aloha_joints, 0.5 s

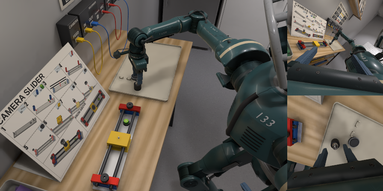R joints 78 83 -75 110 -91 93 15, 385 -421 73, 0 -1 -100, 20 -98 1, 50. L joints 9 51 35 126 -44 81 -6, 307 243 307, 19 -97 -13, -88 -22 42, 110. Torso joints 295. Base. Camera 482 395 792, -11 -69 -71, -99 15 0
[0.154, 0.897, 0.608, 2.194, -0.776, 1.410, -0.102, 1.00, 1.361, 1.447, -1.310, 1.913, -1.589, 1.631, 0.264, 0.46, 0.295, 0.000, 0.000, 0.000]

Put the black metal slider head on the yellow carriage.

[0.153, 0.897, 0.608, 2.194, -0.776, 1.410, -0.102, 1.00, 1.283, 1.447, -1.352, 1.910, -1.638, 1.524, 0.254, 0.46, 0.296, 0.000, 0.000, 0.000]
